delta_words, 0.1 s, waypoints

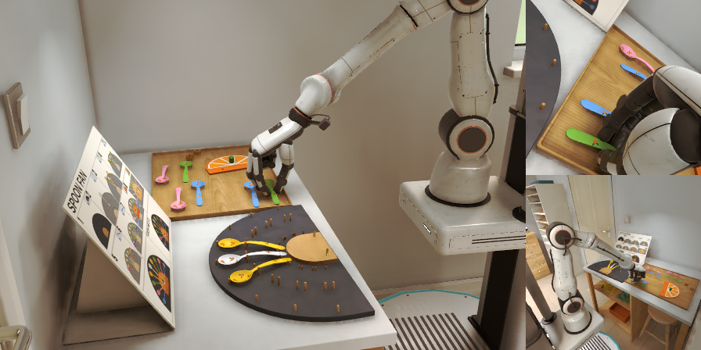R 12 600 1316, 0 100 1, -99 0 -14, 7, tips 21 52 176, 34 81 178, 9 81 178, -14 57 89, -30 56 80. Base. Camera 627, -1 39 92, 100 2 0

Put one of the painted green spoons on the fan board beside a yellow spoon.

R up 14 near 1 cw 1 close 7t501510497i499495498m500496498r500501495l501501496 B500500500
